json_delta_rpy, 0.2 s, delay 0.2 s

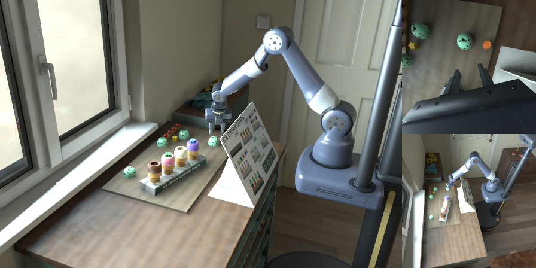R 578 -106 128, 14 -26 -95, -89 -46 0, 42. Base. Camera 34 1418 900, 34 -83 -44, -92 -39 2

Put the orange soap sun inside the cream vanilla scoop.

{"arm": {"position": {"x": -6.0, "y": -15.1, "z": -7.9}, "rotation": {"roll": -1.2, "pitch": -0.5, "yaw": -7.9}}}
